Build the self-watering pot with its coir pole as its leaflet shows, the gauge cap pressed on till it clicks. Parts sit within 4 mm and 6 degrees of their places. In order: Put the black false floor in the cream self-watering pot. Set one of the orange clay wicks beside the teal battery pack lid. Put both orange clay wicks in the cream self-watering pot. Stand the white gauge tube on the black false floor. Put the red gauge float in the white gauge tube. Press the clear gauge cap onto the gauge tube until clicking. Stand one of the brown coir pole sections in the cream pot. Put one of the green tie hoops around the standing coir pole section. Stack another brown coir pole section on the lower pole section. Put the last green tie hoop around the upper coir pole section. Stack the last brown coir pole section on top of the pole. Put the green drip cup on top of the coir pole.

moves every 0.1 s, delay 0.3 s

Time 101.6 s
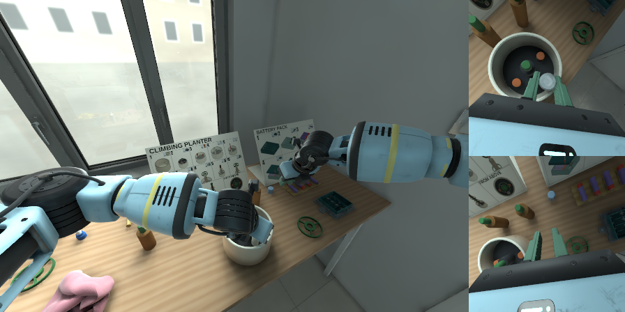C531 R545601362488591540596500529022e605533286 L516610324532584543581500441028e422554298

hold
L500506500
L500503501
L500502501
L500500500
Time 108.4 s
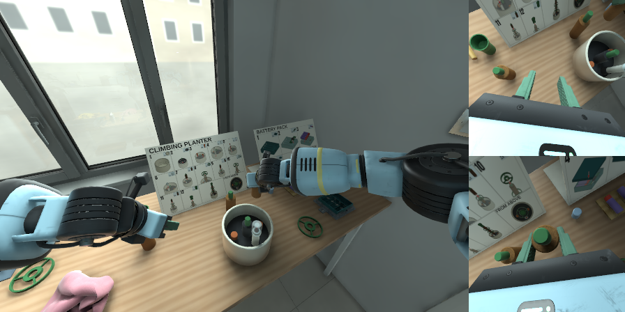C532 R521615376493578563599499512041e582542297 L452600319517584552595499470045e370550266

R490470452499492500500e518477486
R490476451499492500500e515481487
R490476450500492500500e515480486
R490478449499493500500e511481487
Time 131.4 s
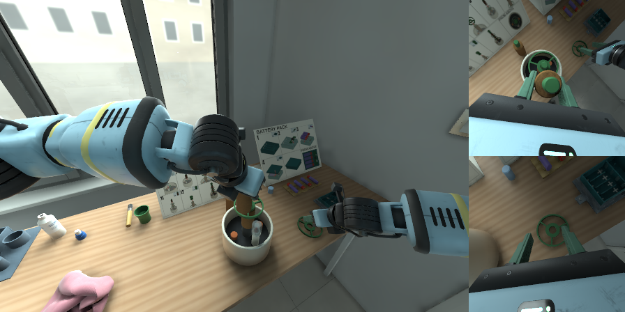C532 R571626343494582556599500510058e628546268 L507576325526586544586501449040e416528293

hold
hold
hold
hold
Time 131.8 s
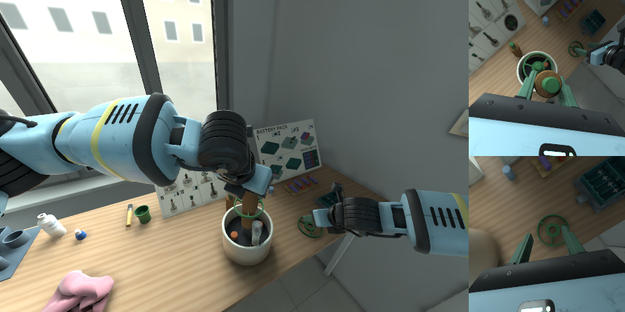C532 R571626343494582557599500511058e628546268 L510575325527586544585500448040e418528294

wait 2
L501500510
L501501519
L502506524
L502509525
L501510517
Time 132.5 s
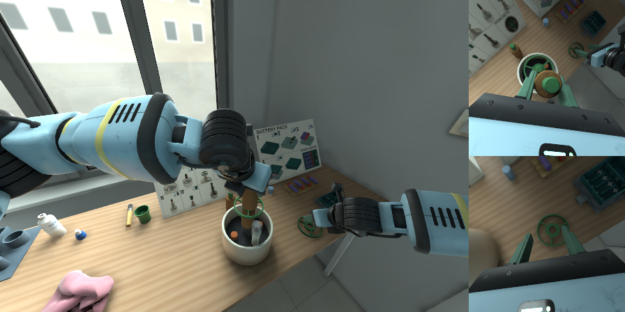C531 R571626343494582557599500511058e628546268 L510575328527586544585500448040e419528294

L500510506
L500509500501500500500
L500507500
L500505500
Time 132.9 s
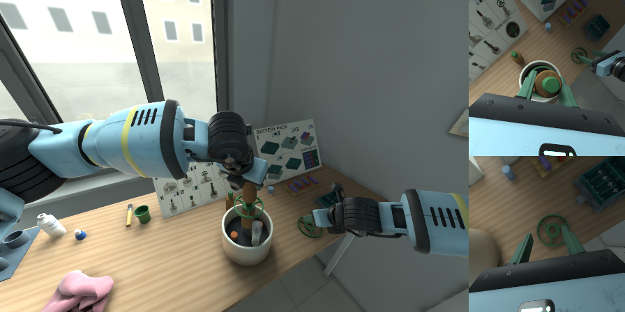C532 R571626343494582557599500510058e628546268 L510579336527586544585500448040e420532295

hold
hold
hold
L500503500
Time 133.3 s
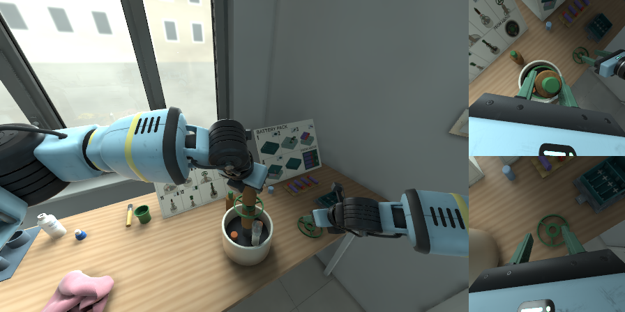C532 R571626343494582557599500511058e628546268 L510581336527586544585500448040e420534296

L500507500
L499509500
L499507500
hold
hold
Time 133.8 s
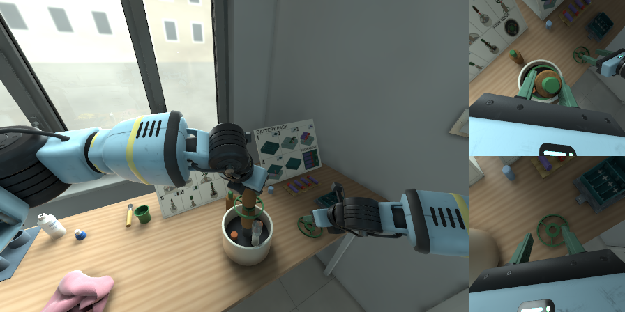C532 R571626343494582557599500511058e628546268 L510583336527586544585500448040e420535296

hold
L500501500500500500518
hold
hold
hold
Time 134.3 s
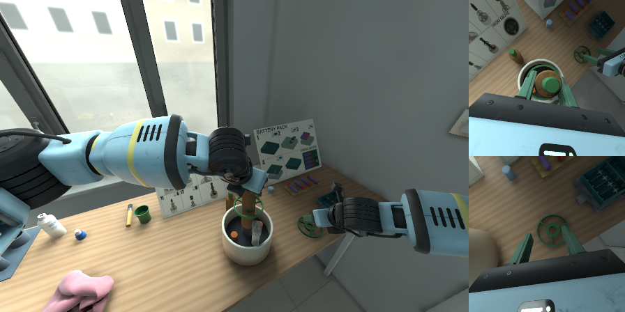C532 R571626343494582557599500511058e628546268 L510585336527586544585500448040e420536296

R501502499499500500540 L499495498
R504505497499500500540 L496487494e496490497
R506507496499501500540e504508495 L493477489e491484495
R506507496499501500534e505510494 L490469483e488481493
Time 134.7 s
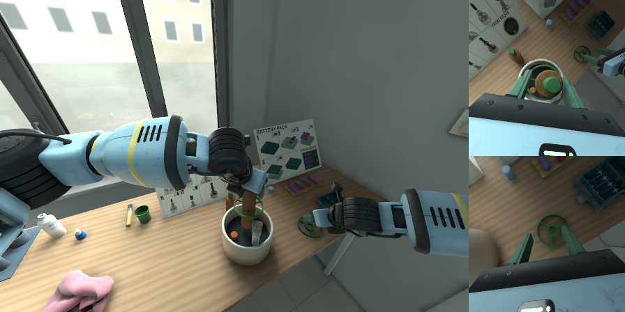C532 R571626343494582557599500511058e628546268 L510585336527586544585500448058e420536296

R505506497e504509495 L484478481500501500500
R503502499e501504498 L477498482500503500500
R501502499 L471519490500505500500
L470531505501506500500
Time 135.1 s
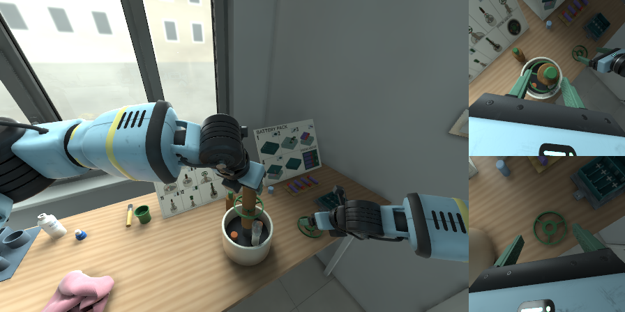C532 R572628341494583555600500510098e629549267 L508578333527585544585500448058e417530294

L472536522500507500500
L476532538500509499500
L479528549501510499500e489521498
L482525553501509500500
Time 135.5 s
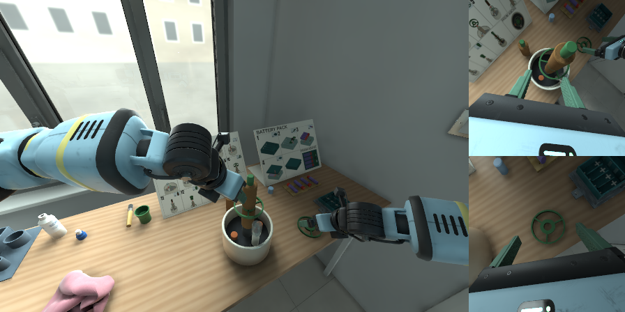C531 R574630341494583555600500510110e630550266 L496582328530585543582501442058e403535290

L485526551501508500500
L488529545501507499500
L491529532501505499500
L495524517501503500500
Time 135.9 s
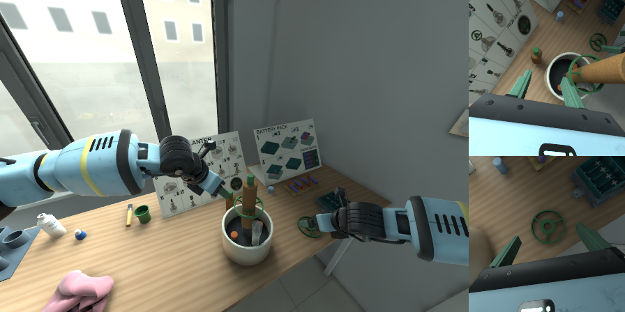C532 R574629341494583555600500510110e630550266 L486594347536585539573500431058e398544289

L499516506
L500507502
L500501501500500500500
hold
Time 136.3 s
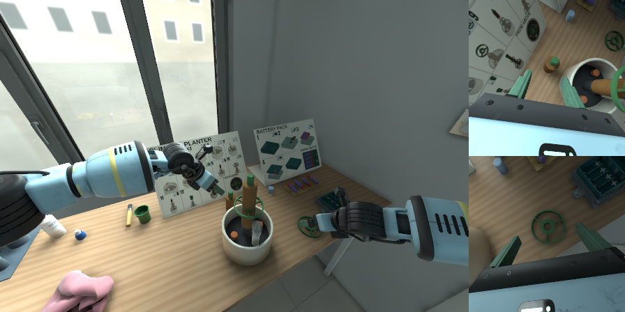C532 R573629341494583555600500510110e630550265 L482607361540584536567500425058e402553291

hold
R500509504 L501500499
R499518509
R499524513e489509514
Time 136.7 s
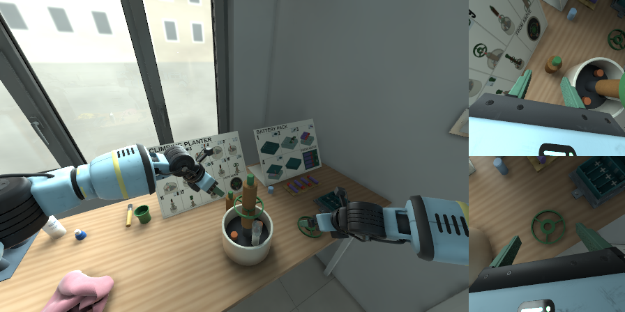C532 R573629341494583555600500510110e630550266 L481608362540584536566500425058e402554292

R499526516e487510515
R499521513e489510512
R499513508e493507508
R500507503
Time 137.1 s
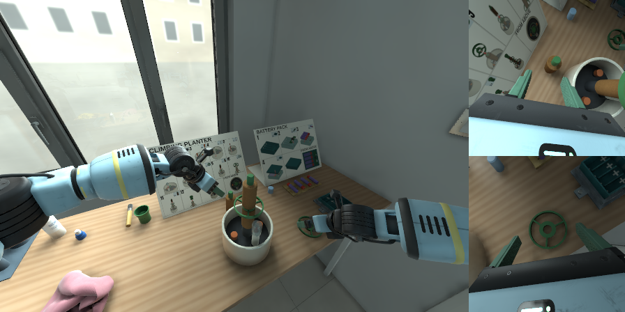C531 R573634343494583555600500510110e627552269 L482608362540584536566500425058e402554292

hold
hold
R500500501500500499460
R500500500500500499460
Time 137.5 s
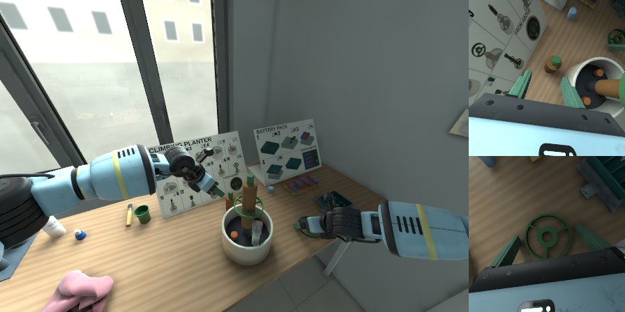C532 R573642348494583555600500510110e624555273 L482609362540584536566500425058e402554292

R500500500500500500460
R500500500500500501490
R500500500500500500490
R500500500500500500490
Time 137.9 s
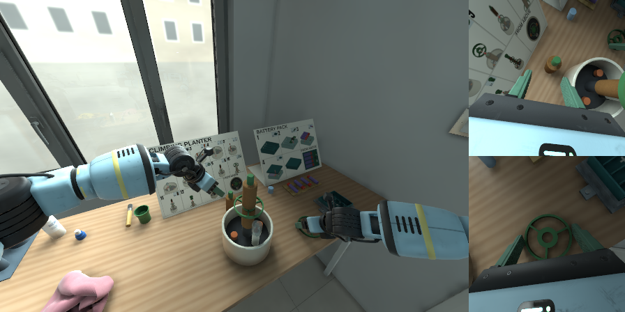C532 R573642348495583555600499510092e624556273 L482608362540584536566500425058e402554291

hold
hold
hold
hold
R500491500
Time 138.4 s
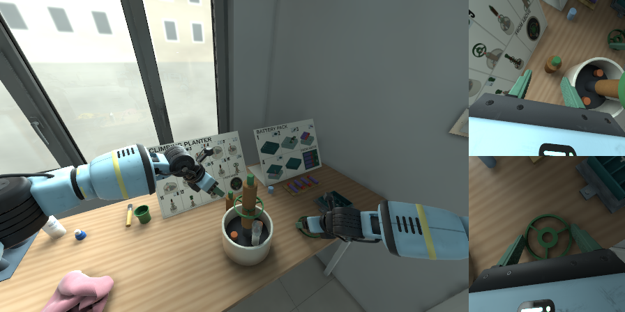C532 R573642348495583555600500510091e624556273 L482608362540584536566500425058e402554292

R500479499
R497463498e505480494
R493451498e505474494
R486445496e503473495
R481444493e501474496
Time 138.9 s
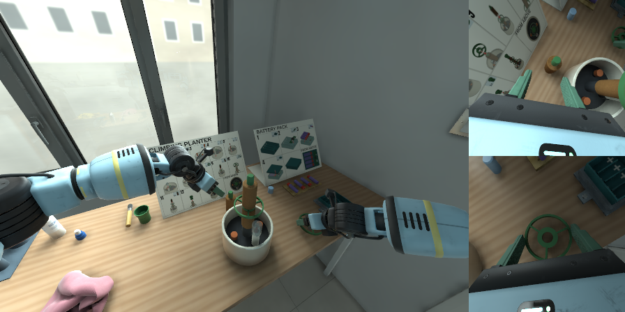C532 R573638348495583555600500510091e625554272 L482608362540584536566500425058e402554291

R476441494500499500500e497473499
R471445491e493474503
R467447490500499500500e488474507
R464449489500498500500e484473508
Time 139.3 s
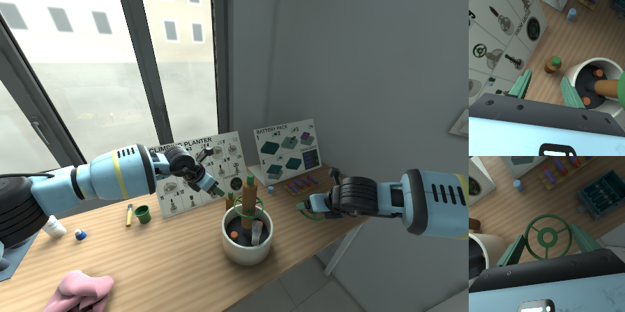C532 R566612346494583555600500510091e626542270 L482608362540584536566500425058e402554292

R461452489e481472510
R460456487e476473512
R457453488500499500500
R456457486
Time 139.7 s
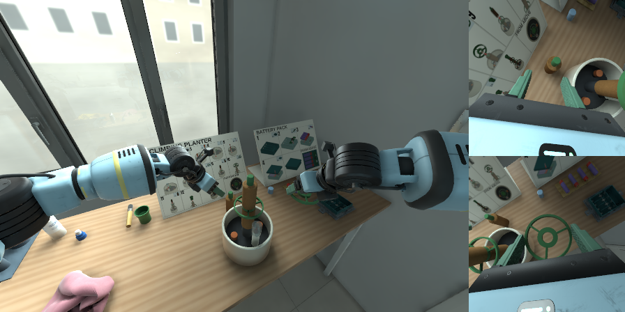C531 R551588341493583555599500512091e622530272 L482609362540585536566500425058e402554291

R455457486500499500500
R454458486500498501500e466471507
R454462486
R455469486500499500500
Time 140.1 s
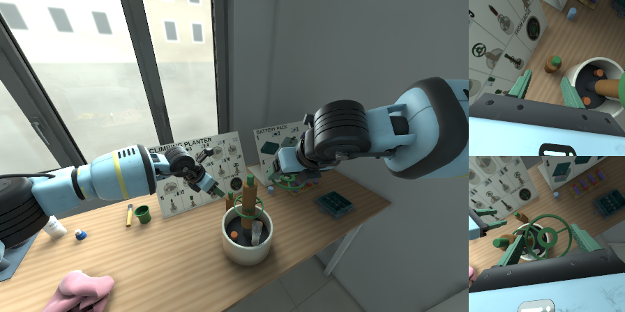C532 R532569335493583555599500513091e610518277 L482609362540584536566500425058e402554292

R460487488
R468505491
R482515495
R493516498
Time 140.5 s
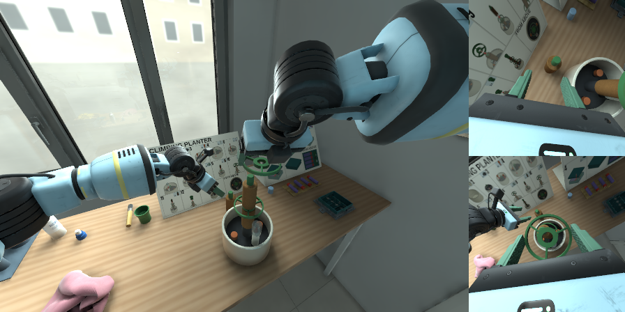C531 R515555330492583555599500515091e594507280 L482609362540584536566500425058e402554292

R499512499e499501501
R500506500
hold
hold
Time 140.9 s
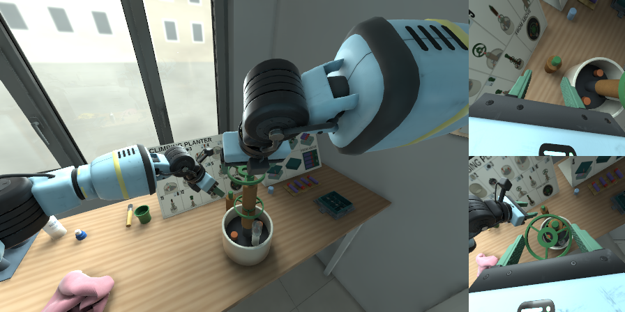C532 R506560327492583555599500515091e586507283 L482609362540584536566500425058e402554292

hold
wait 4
R504501508
R508504516
R510511519
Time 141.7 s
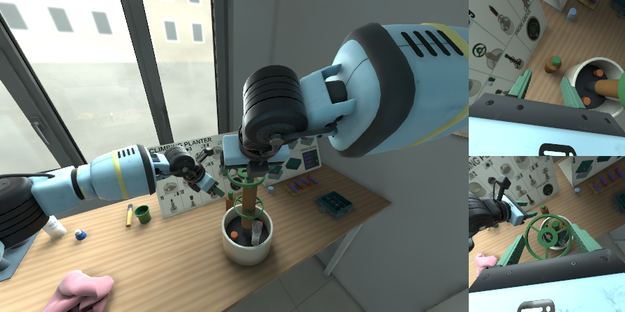C532 R506560327492583555599500515091e586506283 L482609362540584536566500425058e402554292

R509516518
R505514512
R501511503
R500509499
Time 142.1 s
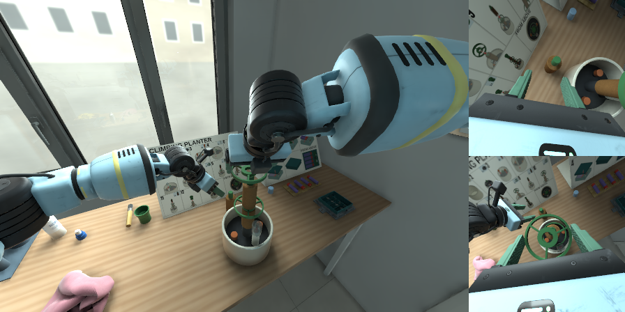C532 R508563332492583555599500515091e588509284 L482609362540584536566500425058e402554292

R500508499
R500505500
hold
hold
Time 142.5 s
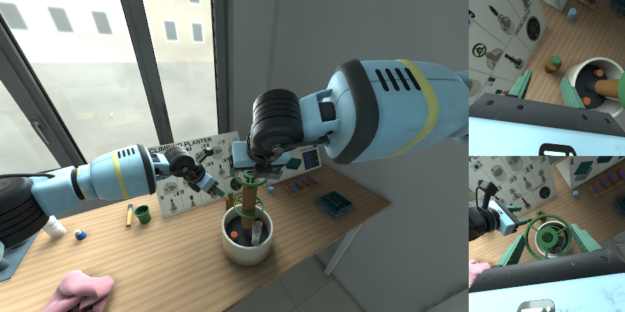C531 R510568335492583555599500515091e589512286 L482609362540584536566500425058e402554292

hold
R500507500
R500513500
R500513500
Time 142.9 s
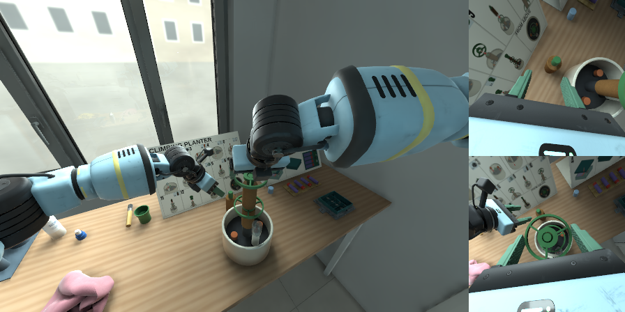C532 R510569335492583555599500515091e589513286 L482609362540584536566500425058e402554292

R500510500
R500506499
hold
hold
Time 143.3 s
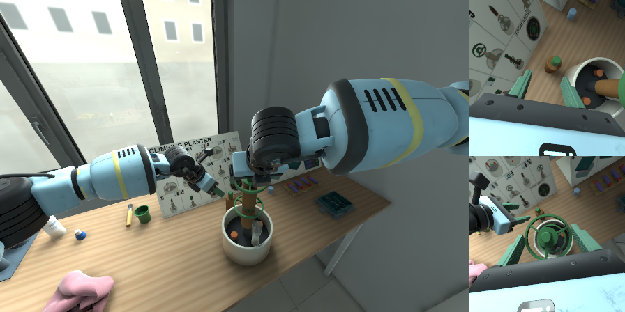C532 R510574335492583555599500515091e588515287 L482609362540584536566500425058e402554292

hold
R500502500500500500517
hold
hold
hold
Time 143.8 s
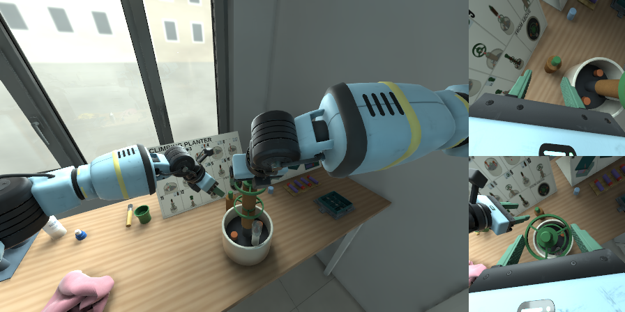C531 R510575335492583555599500515091e588515288 L482609362540584536566500425058e402554292

R501495498e501495497 L500500501501504499510
R501487493e503490494 L500502501502511498500
R503483484e507488491 L500503501503515497500
R508485475e512488488 L500503501503517496500
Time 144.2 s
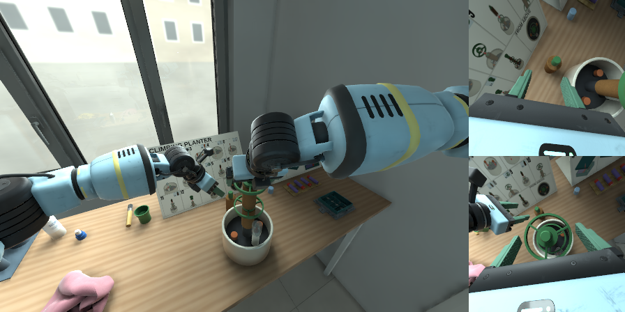C532 R510575335492583555599499515108e588516288 L482609362540584536566500425058e402554292

R516496467 L500504499502516496500
R523510460 L500503500501514497500
R530524461 L500502501501511498500
R535534468499501500500e531512489 L500502500501507498500
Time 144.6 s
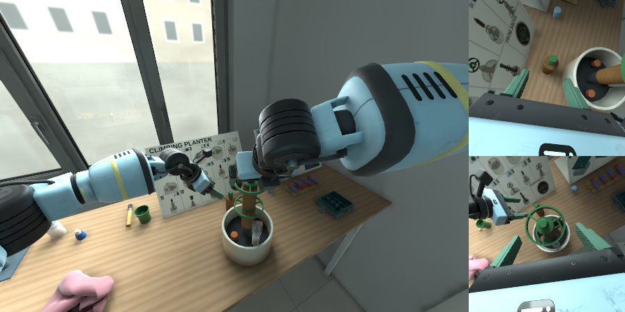C531 R512569328492583555599500515108e591511284 L482610362550581529549501413068e401558291

R538539482 L500501500501504499500
R540541499499501500500
R539540512
R535536520e527528488
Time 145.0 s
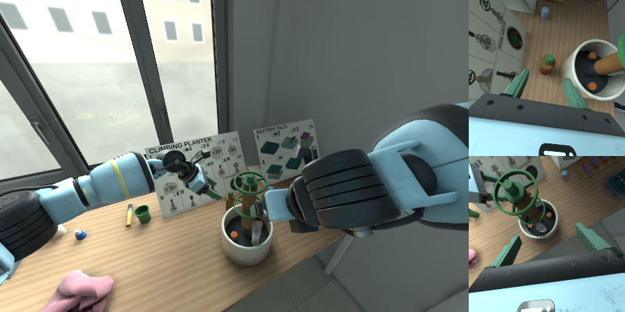C532 R526580311492583555599500515108e604514279 L482611362558579521533500406068e402563291

R527527520e518519490
R519518516500501499500
R511510510
hold
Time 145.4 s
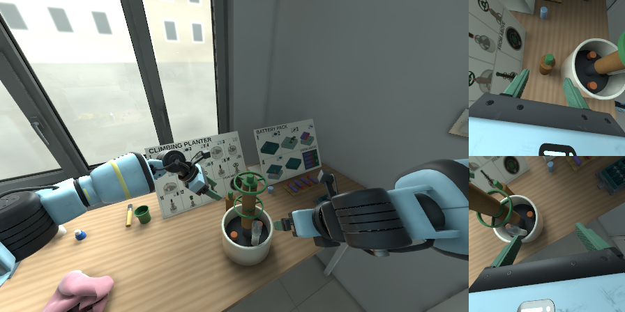C532 R541595316492583555599500514108e618527274 L482611362558579521533501405068e402563291

hold
hold
hold
L505507502
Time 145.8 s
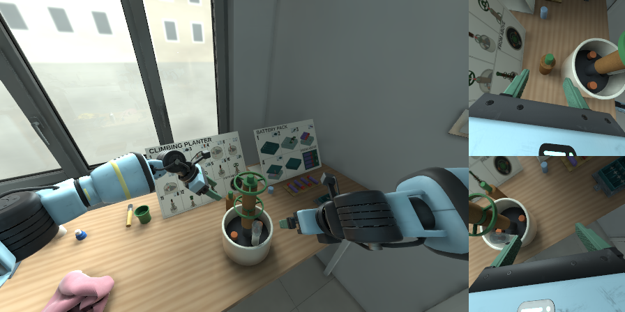C532 R546600320493584555599500513108e621531272 L482611362558579521533501405068e402563291

L512516504
L520527506499500499500
L525534508
L525534507
L521528507
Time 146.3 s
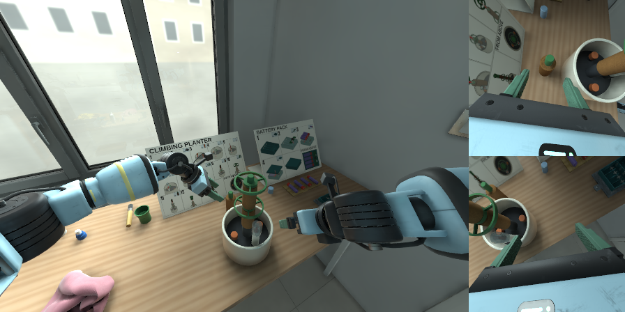C531 R546600320493583555599500513108e621531272 L484615363558579520533500405068e405565292

R500500500 L515521505
L510513503500499500500
L504506502
hold
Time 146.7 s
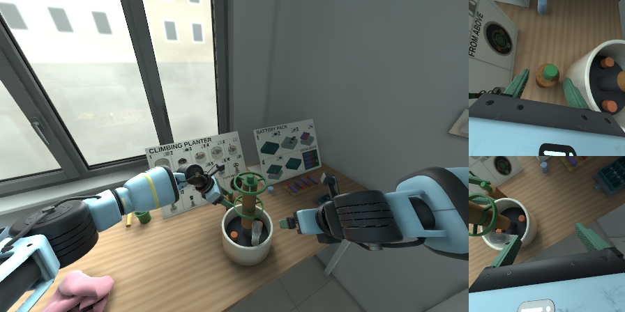C532 R546600320493584555599500513108e621531272 L494627366559578520532499405068e418572294

hold
L500500500500500500460
L500500500500500500460
L500500500500500500460
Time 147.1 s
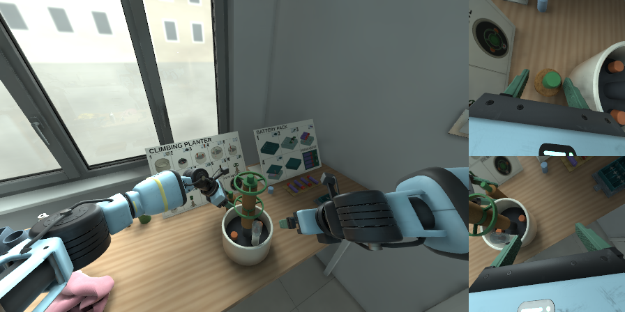C532 R546600320493583555599500513108e621531272 L497632368559578520533499406068e422574294

L500500500500500500460
L500500500500500500460
hold
hold
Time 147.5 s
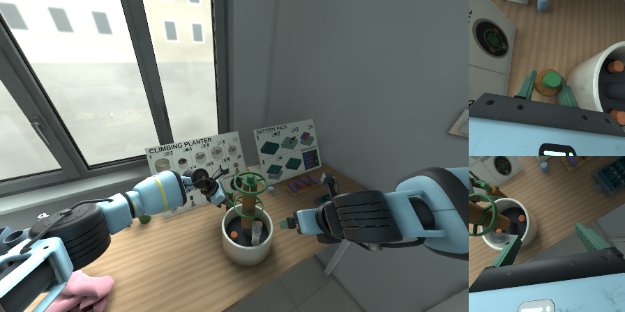C532 R546600320493583555599500513108e621531272 L497632368559578520533499406041e422574294

hold
L500491500
L500479500500499499500
L500463500500497499500
L500451500499495500500
L500443499499493500500e487463503
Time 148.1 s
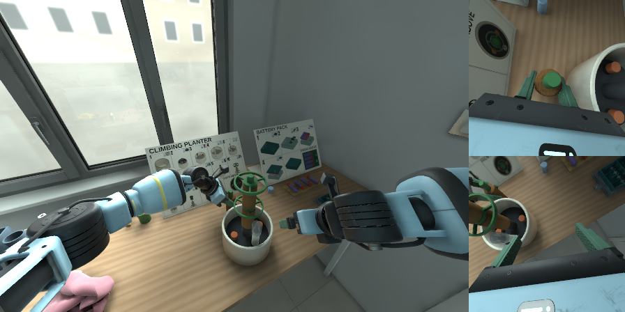C532 R546600320493584555599500513108e621531272 L497629368559578520533499406040e421574294

L500440498500491500500
L500438496500489500500
L500438494500488500500
L500438493500488500500
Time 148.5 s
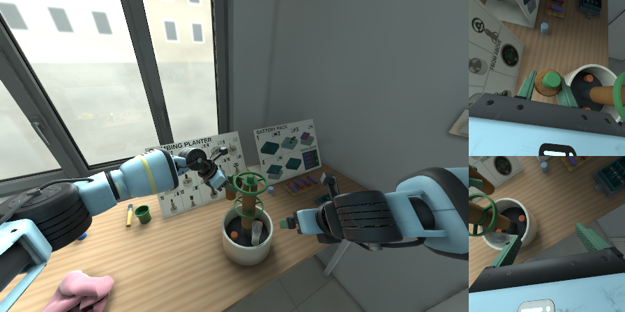C532 R546600321493583555599500513108e621531272 L497610368558578524540499409040e416562296

L501439490499488500500
L502441485499487500500
L502443480500487501500
L503450470500487501500
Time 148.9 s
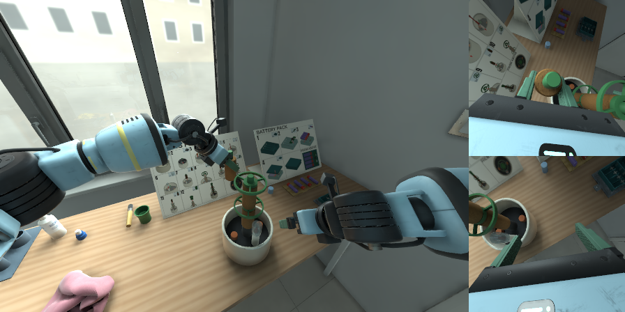C532 R546601321493583555599500513108e621531272 L497579365551578536558499419040e411545295

L505460459499487500500e494463486
L508477449499488500500
L510492443499489500500
R500500500 L513499445499491500500
